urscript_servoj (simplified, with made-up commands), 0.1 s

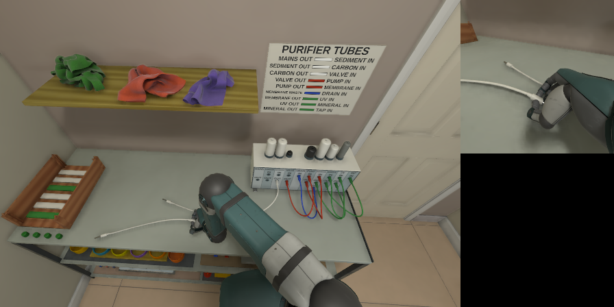R joints -41 87 94 -54 52, 451 383 798, 0 62 -79, 100 3 2, 0, tips 19 35 105, 19 57 107, 7 44 71. Torso joints 844. Base. Head 2 48. Camera 19 176 1794, 67 2 -74, 4 -100 0
servoj([-0.7088, 1.5230, 1.6483, -0.9360, 0.8994])
rq_move(254)
set_thumb([0.019, 0.035, 0.105])
set_index([0.019, 0.057, 0.107])
set_middle([0.007, 0.044, 0.071])
set_torso([0.844])
set_base([0.000, 0.000, 0.0000])
set_head([0.0356, 0.8386])

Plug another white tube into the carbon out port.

servoj([-0.6811, 1.4571, 1.7240, -0.9491, 0.9068])
rq_move(255)
set_thumb([0.020, 0.051, 0.096])
set_index([0.022, 0.040, 0.097])
set_middle([0.007, 0.044, 0.068])
set_base([0.000, 0.000, 0.0001])
